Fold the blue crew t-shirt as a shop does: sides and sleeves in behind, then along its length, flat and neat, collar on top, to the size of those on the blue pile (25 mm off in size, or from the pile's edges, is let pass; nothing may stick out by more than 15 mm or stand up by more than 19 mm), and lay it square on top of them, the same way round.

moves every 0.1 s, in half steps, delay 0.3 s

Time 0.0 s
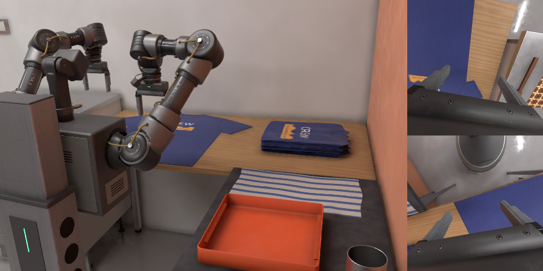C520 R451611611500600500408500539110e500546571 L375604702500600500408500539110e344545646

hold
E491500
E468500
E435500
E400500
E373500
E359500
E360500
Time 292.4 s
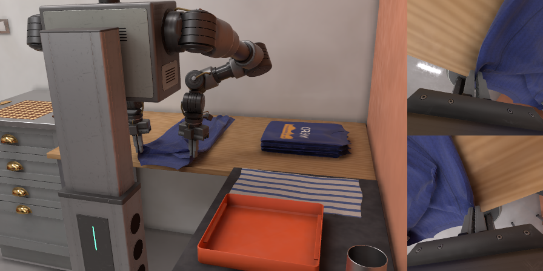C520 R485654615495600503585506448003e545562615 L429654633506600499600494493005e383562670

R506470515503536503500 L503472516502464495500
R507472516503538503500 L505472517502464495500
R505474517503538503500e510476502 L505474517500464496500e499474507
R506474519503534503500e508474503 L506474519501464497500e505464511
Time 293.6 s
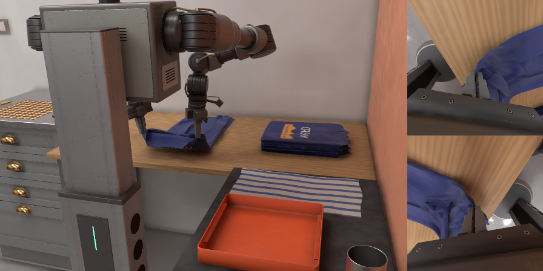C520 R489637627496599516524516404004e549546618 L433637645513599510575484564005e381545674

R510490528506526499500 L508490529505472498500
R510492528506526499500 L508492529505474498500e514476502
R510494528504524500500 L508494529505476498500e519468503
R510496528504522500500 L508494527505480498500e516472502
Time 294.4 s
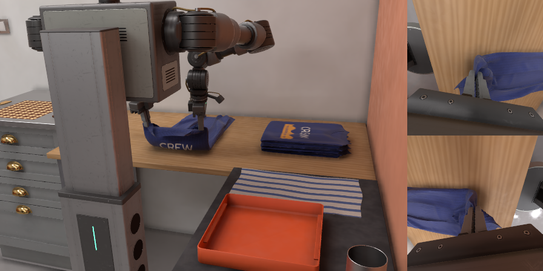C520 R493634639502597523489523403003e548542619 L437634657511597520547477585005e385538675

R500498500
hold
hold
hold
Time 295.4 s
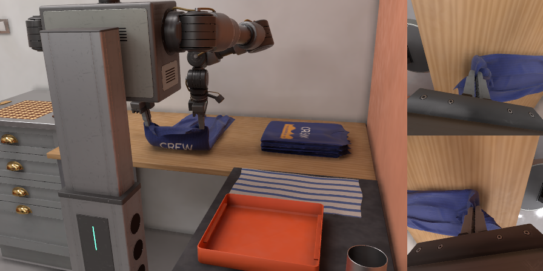C520 R494633640503597524487524404003e547542619 L437634658511597521545476586005e386539675

B506500500
B517500500
B531500500
L501504508500500500500 B543500500
B552500500
B558500500
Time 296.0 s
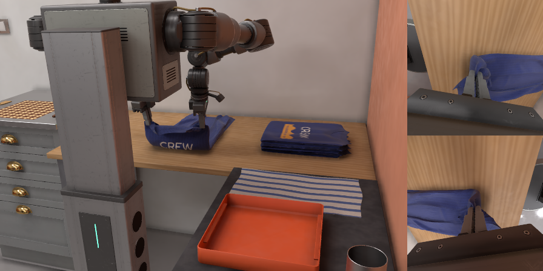C520 R495633645503597524487525404003e549542626 L439633663511597521545476586005e388539681

B563500500
B564500500
B563500500
B558500500
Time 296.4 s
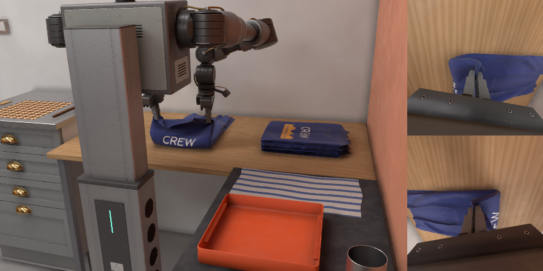C520 R502633665503597524487524404003e554542642 L445634683511597521545476586005e393539697

B549500500
B538500500
B527500500
B513500500
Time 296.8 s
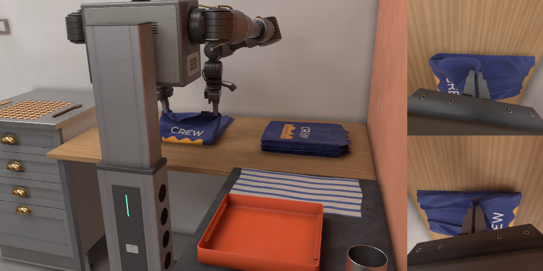C520 R511634692503597523487523404003e564542671 L454634710511597521545476586005e402539727

hold
hold
hold
hold
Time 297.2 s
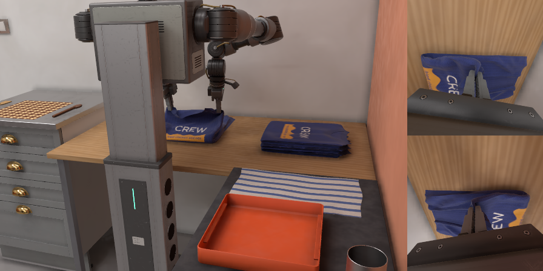C520 R513634699503597523487524404003e566542678 L456634717511597521545476586005e405539734

hold
hold
hold
hold
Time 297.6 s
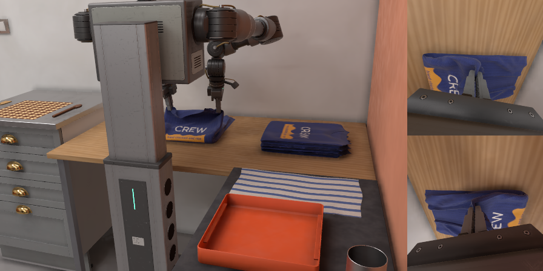C520 R513633698503597524487524404003e566542678 L456634716511597521545476586005e405539734

R502498504500502500500 L502498504500498500500
R504500509500506500500e498486505 L502500510500496500500
R505500517501510502500e498480505 L505500517500492500500
R507500521501512502500e495484504 L508500523499488498500
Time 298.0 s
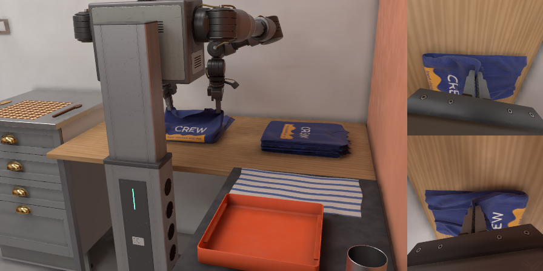C520 R513633698503597524487524404003e566542678 L456634716511597521545476586005e405539734

R509500526501514502500e499488503 L509498526499486498500
R511500530501518502500 L509500531498482496500
R512498532499520503500 L513498534497480497500
R512500532500522504500 L510500533497480497500
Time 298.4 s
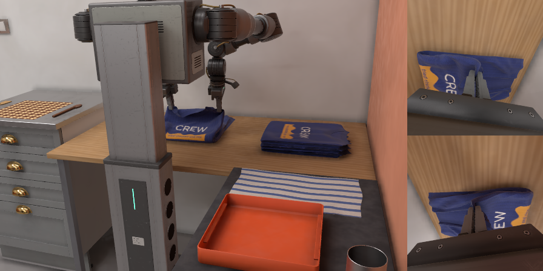C520 R514633702504597524480524405003e566540679 L458634720511597521539476589005e404538734

R513500534500522504500 L510500533497478497500
R512500532500522504500 L510500533498478496500
R512498532500524504500 L512498532498476496495
R511500530500524504500 L510498533497476497500
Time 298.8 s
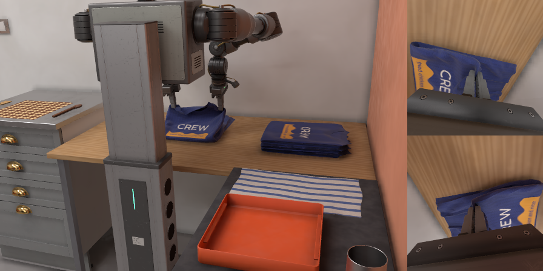C520 R517633710505597523464523410003e566539679 L460634728509597520524478595005e403539734

R512500532500524504500 L512500532497476497500
R510500533501526506500 L513500534498476496500
R512502532501528506500 L512502532498474495500
R512504532501528506500 L510502533498472495500
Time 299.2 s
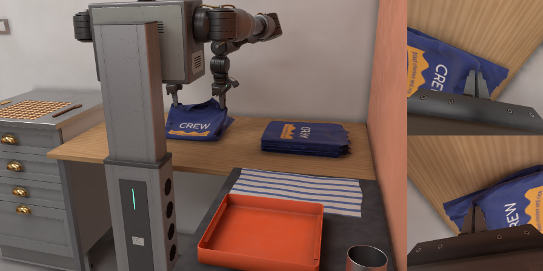C520 R519633715505598521450521416003e566539679 L462633734508598520508479597004e403539734

R512504532501528506500 L510504533498470495500
R510506533501530506500 L512506532495468493500e510504498
R512508532501532508500 L512508532497468493500
R513506534501532508500 L511508535497468493500
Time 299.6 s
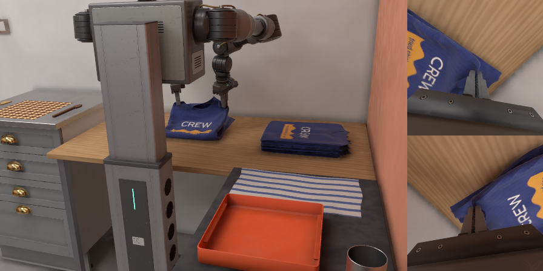C520 R521634723505598521434518427003e565541679 L465634741508598520489481598004e404540733

R512508532503532507500 L512508532497468493500
R511508530503532507500 L511508530498468490500
R511510530504534509500 L511510530498466490500
R511510530504534509500 L509512531499466492500
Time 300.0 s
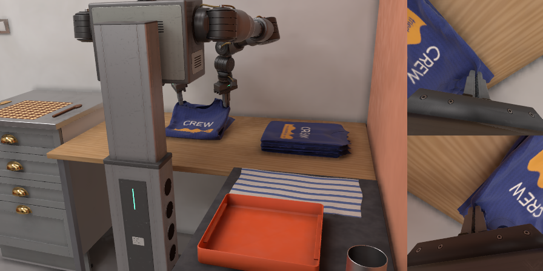C520 R524635729504598520418515444003e564543680 L467636748508598518466486593004e406542733

R510514528506536508500 L511512530500464491500
R511514530506536508500 L511516530501464488500
R513518529508536508500 L510518528501464488500
R510520528508536508500 L508518527501464488500
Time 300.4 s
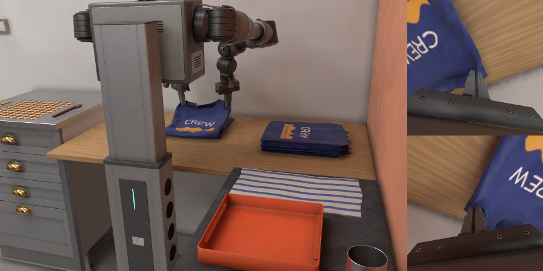C520 R526638736503598521406510466003e563546680 L469638754510598519444490582004e407546732

R509520525510536507500 L509520525501464488500
R507522521510534507500 L508522523504466489500
R506524519510532507500 L506526519505468491500
R505526517509530505500 L505526517505470491500e510520493
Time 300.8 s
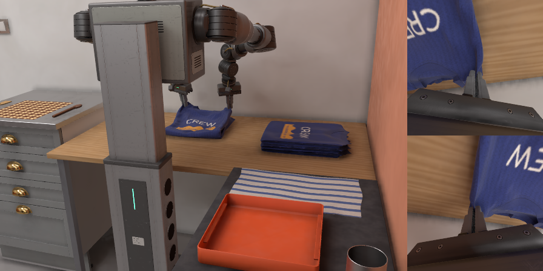C520 R528642742503597525400506492003e561551679 L471642760513597523424495564004e408551731

R504526514510526502500 L504526514506474493500
R502524510507522501500 L505522511507478495500
R503518507504516500500 L502518505503484497500
R502512504504510500500 L502512504503490497500
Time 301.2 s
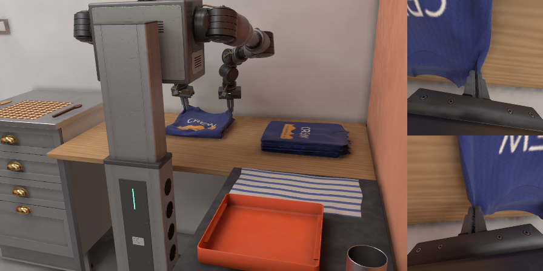C520 R530647746506595530401501515003e559557679 L473647764513595528411499546004e409556729

R501506502 L501506502501494497500
hold
R500500500500502500500
hold
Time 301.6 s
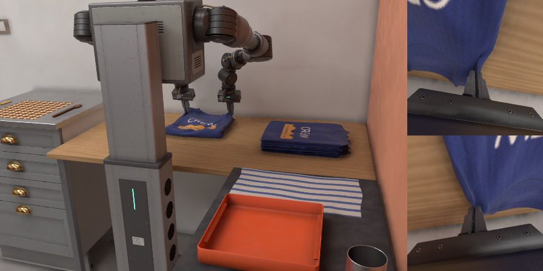C520 R530651747509594533403500525003e558561678 L473651765512594532407500536004e411559728

hold
hold
hold
hold
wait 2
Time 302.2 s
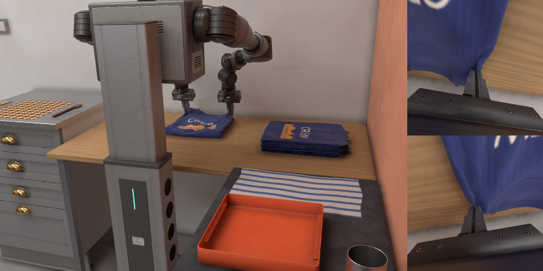C520 R530651747509594533403500526003e557561678 L473651765512594532407500536004e411559728

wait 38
R503504501 L499506503
R503510503 L498510505
R504516505500502500500 L499516507500498500500
R504520505 L499520507
R506520504500502500500 L499520507500498500500
R503514503500502500511 L498514505500498500511
R503506503
